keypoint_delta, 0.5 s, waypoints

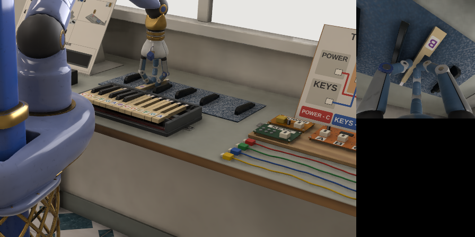R -50 591 1890, 0 100 1, -80 -1 60, 5, tips 0 -15 146, 6 6 143, -5 7 143. Base. Camera 611, 2 35 94, 100 -5 0

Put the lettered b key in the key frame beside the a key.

R504453483505500495496500502t500522487i480485484m520485483 B500500500
